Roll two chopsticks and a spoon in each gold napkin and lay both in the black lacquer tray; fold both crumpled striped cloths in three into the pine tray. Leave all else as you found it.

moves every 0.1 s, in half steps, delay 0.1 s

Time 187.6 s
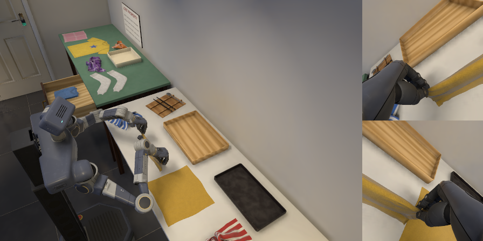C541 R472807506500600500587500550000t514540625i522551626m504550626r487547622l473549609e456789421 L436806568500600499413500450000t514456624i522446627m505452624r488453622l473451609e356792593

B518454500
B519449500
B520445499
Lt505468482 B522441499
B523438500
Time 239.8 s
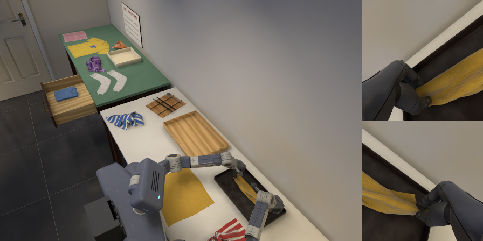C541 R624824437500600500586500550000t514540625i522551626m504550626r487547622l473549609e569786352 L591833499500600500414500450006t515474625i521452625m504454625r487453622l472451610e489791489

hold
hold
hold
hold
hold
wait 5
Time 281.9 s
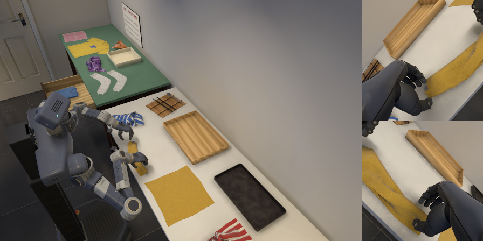C541 R434823513507599507571490570036t515521624i521572626m504572625r487573622l472575609e438794418 L406818567500600500403500477034t515478624i521429626m504429625r487428622l472427609e322789609

R475500526508500491500 L491486531500496500500
R475502528508500491500e510510538 L492488525500496500500
R475502528507500493500 L494492521500496500500
R477500527507500493500 L497494518500496500500
R480500523507500493500 L499494516500496500500
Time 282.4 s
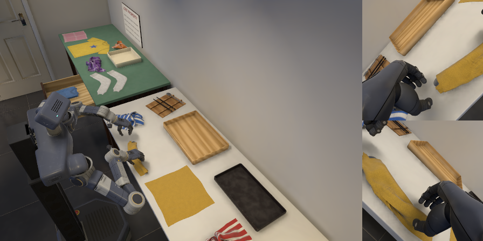C541 R428824521514598514570480568036t515521624i521572626m504572625r487573622l472575609e440797428 L404815575500600499404500473034t515478625i521429626m504429625r487428622l472427609e315787609

R480502521505500495500 L500494514502496500500
R485502516505500495500 L500494514502496500500
R490502510 L500494514500494500500
R493506503 L500494512
R496510499 L500496510500496500500
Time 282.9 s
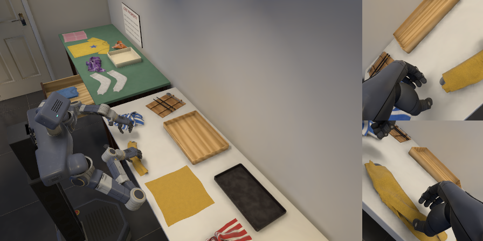C541 R424824526518597518569474568036t515521624i521572626m504572625r487573622l472575609e440800436 L404814579500600500405500469034t515478625i521429626m504429625r487428622l472427609e314787609

R498516500 L500496510500496498500
R500522500e497502491 L500496510500496498500
R498524500e497500493 L501496508
R498522500 L501496506500498500500
R498518500
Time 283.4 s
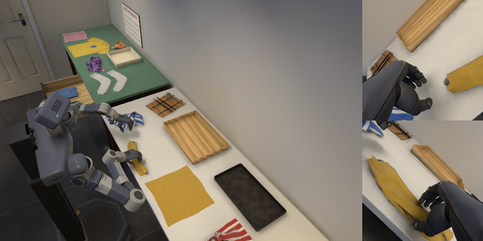C541 R424830527518597518569474568036t515521624i521572626m504572625r487573622l472575609e439801435 L405813582501600500406500467034t515478624i521429626m504429625r487428622l472427609e313786609

R500512498 L498498502502498500500
R500506498
L498498498500500500500
hold
L500500498
hold
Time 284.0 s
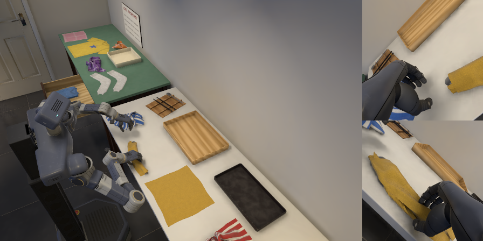C541 R424832527518597518569474568036t515521624i521572626m504572625r487573622l472575609e439802434 L405813583500600500406500466034t515478624i521429626m504429625r487428622l472427609e313786609

hold
hold
R500498498 L500498498
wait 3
Rt500505500i500494500m500495500r500494500l500494500
hold
Rt500505500i500494500m500495500r500494500l500495500
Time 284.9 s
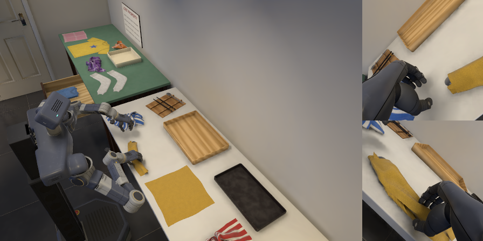C541 R424832527518597518569474568034t515522624i521571626m504571625r487571622l472573609e439802433 L405813583500600500406500466034t515478624i521429626m504429625r487428622l472427609e314786609

Rt500504500i500494500m500495500r500494500l501495500
Rt500504500i500494500m500495500r500494500l501495500
Rt500504500i500494500m500495500r500494500l500495500
Rt500504500i500494500m500495500r500494500l500496500
Rt500504500i500494500m500495500r500494500l500496500
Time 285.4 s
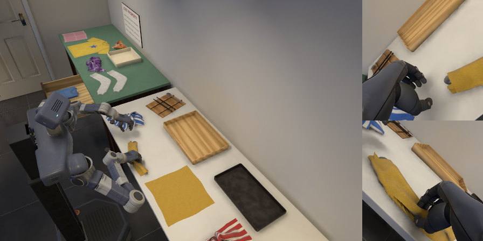C541 R424832526518597518569474568018t515529624i521561626m504563625r487561622l473564609e439802433 L405813583500600500406500466034t515478624i521429626m504429625r487428622l472427609e314786609

Rt500505500i500493500m500495500r500494500l500495500
Rt500505500i500493499m500495500r500494500l500496500
Rt500505500i500492499m500495500r500494500l500495500
Rt500506500i500493498m500494500r500494499l500495500
Rt500507499m500494499r500495499l500495500
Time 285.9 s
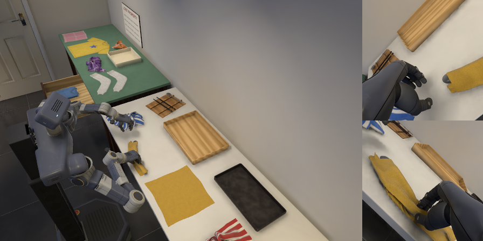C541 R424832526518597518569474568005t515534625i522553626m504555626r487552622l472557609e439802433 L405813582500600500406500466034t515478625i521429626m504429625r487428622l472427609e314786609

Rt500507500m500494500l500495500
Rt500505499i499499500m500499500l500495500
Rt501510497i499496499m501498499
Rt501515495i499492497m501496497
Rt502516494i499490496m501495497
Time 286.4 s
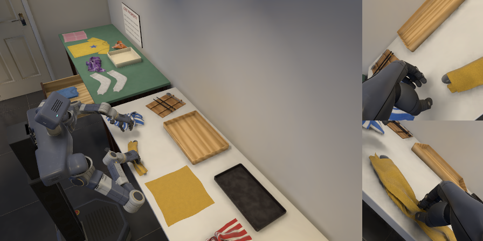C541 R424832526518597518569474568000t514537625i521552626m504551626r487547621l472550609e439802433 L405813582500600500406500466034t515478625i521429626m504429625r487428622l472427609e314786609

Rt502516495m500495498
hold
hold
hold
hold
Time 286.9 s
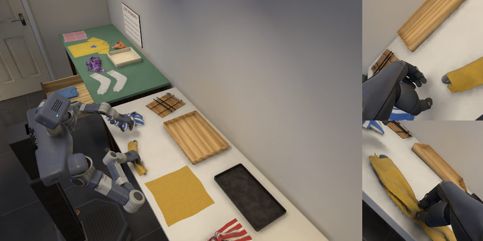C541 R424832526518597518569474568000t515538625i522552626m503551626r487547621l472549609e439802433 L405813582500600500406500466034t515478625i521429626m504429625r487428622l472427609e314786609

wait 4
R500498498t502520492i498487495m501493496
R502496500t502522492
R506492503i498486495
R509490506
R511488506t502522491
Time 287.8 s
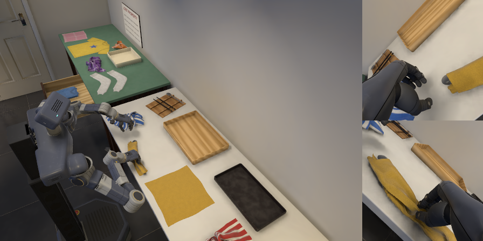C541 R425831527518597518569474568000t515539625i522551626m504550626r487547621l472549609e439802434 L405813582500600500406500466034t515478625i521429626m504429625r487428622l472427609e314786609

R511486506m501493497
R511488508t503523491
R511488508
R513486508500502500500
R515484509
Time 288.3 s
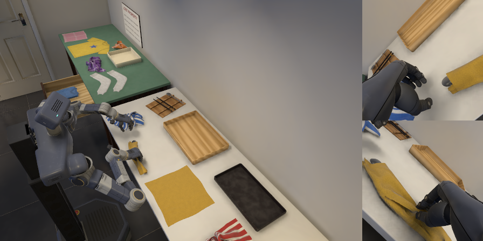C541 R428828529518597518569474568000t514538625i522550626m504550626r487547621l472549609e440800435 L405813582500600500406500466034t515478625i521429626m504429625r487428622l472427609e314786609

R514484511500504500500
R516482513502506498500e509490518
R518482513502506498500
R518480513500506500500
R516482513500506500500
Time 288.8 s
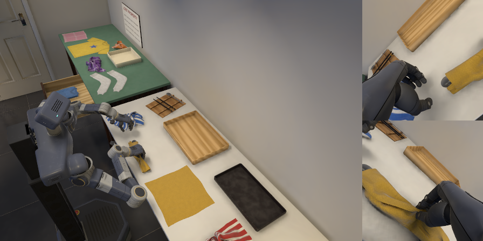C541 R433824533519596518572474565000t514538625i522550626m504550626r487547621l472549609e442798439 L405813583500600500406500466034t515478624i521429626m504429625r487428622l472427609e314786609

R516484513500506500500
R512484512500506500500
R510486510500506500500
R507490505
R506494503
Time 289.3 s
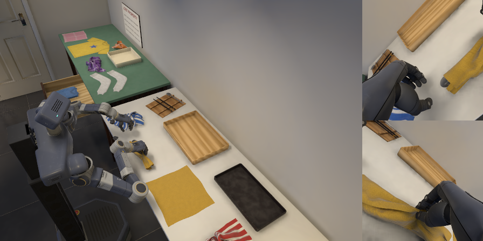C541 R437820536520597516575474561000t514538625i522550626m504550626r487547621l472549609e443796444 L405813583500600500406500466034t515478625i521429626m504429625r487428622l472427609e314786609

R502496500500502498500
hold
hold
hold
hold
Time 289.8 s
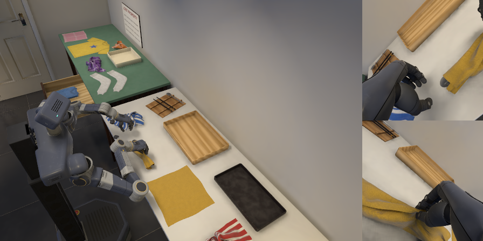C541 R438819537521597516576474560000t514538625i522550626m504550626r487547621l472549609e444796445 L405813583500600500406500466034t515478625i521429626m504429625r487428622l472427609e314786609

hold
R500502498500500502500
R502506500
R504512501
R504518503500502502500e500502498
R506522503
R508524503498502502500
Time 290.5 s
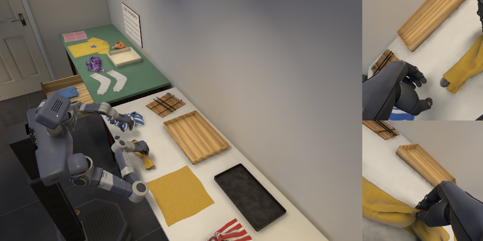C541 R439822537519597515577475559000t514538625i522550626m504550626r487547621l472549609e443797445 L405813582500600500406500466034t515478625i521429626m504429625r487428622l472427609e314786609

R508524503498502502500
R506524503498502502500
R506522503497502504500
R506520503
R504514501
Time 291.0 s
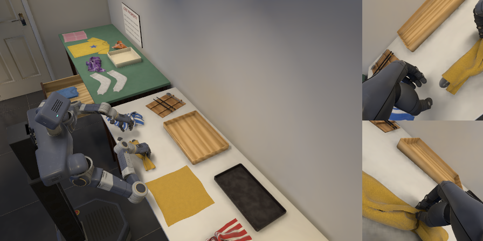C541 R441829539517598513578478558000t514538625i522550626m504550626r487547621l472549609e442799445 L405813583500600500406500466034t515478625i521429626m504429625r487428622l472427609e314786609

R502508498500502500500
hold
R500502500
hold
hold
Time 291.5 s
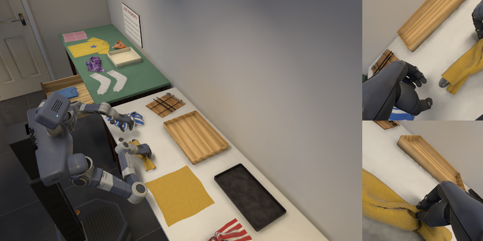C541 R442831539517598512579479558000t514538625i522550626m504550626r487547621l472549609e441800445 L405813582500600500406500466034t515478625i521429626m504429625r487428622l472427609e314786609

R498500498
hold
hold
hold
Rt502515494i498495497m500500498r500506501l499505501
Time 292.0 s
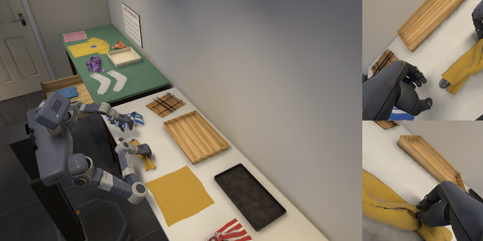C541 R442831539517598512579479558000t514538625i522550626m504550626r487547621l472549609e441800445 L405813583500600500406500466034t515478625i521429626m504429625r487428622l472427609e314786609

Rt501497499i499510501m500513500r499518502l498517502
Rt501482500i500522500m500521500r498525501l500524500
Rt501479500i499524500m500518500r500518500l501518499
Rt501479500i499518499m500513500r502509499
Rt500483499i499507499r502505499l501506499
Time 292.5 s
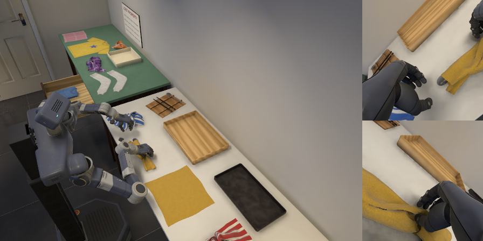C541 R442831539517598512579479558024t515529624i521567627m504568626r486570623l471571610e441800445 L405813583500600500406500466034t515478625i521429626m504429625r487428622l472427609e314786609

Rt500486499i500501499m500503500
hold
hold
Rt500494501
hold
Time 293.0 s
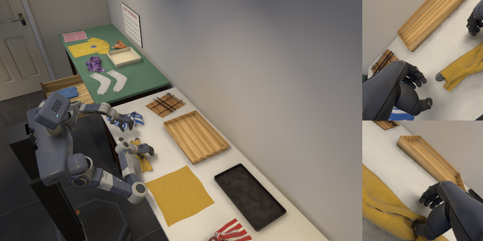C541 R442830539517598512579479558044t516515623i521574625m504574625r488575622l472577609e442800445 L405813583500600500406500466034t515478625i521429626m504429625r487428622l472427609e314786609

R500504498t499496502
Rt499497502
R500502498t499498502
R498498498
R499490496t499499501e506490499
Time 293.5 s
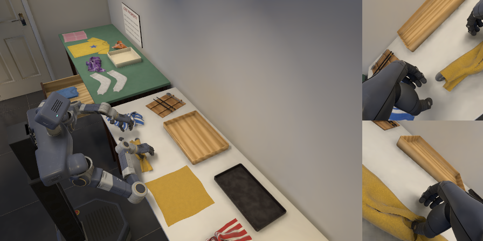C541 R442830539517598512579479558044t516516625i521574625m504574625r488575622l472577609e442800445 L405813583500600500406500466034t515478625i521429626m504429625r487428622l472427609e314786609

R499478492t499500500
R500470488t500503500
R500470488t500504499
R500474486
R501482482t500502499
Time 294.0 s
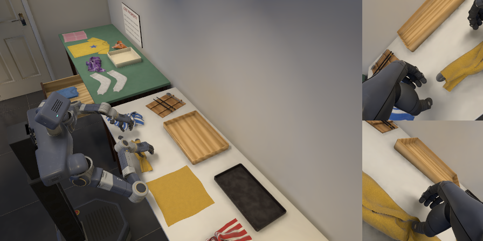C541 R442824537517598512579479558042t515518625i521574625m504574625r488575622l472577609e443797445 L405813582500600500406500466034t515478625i521429626m504429625r487428622l472427609e314786609

R504488474
R508492465500498498500
R511494457502498498500e495496448
R512494451502498498500e492494440
R515494448502498498500e485496435
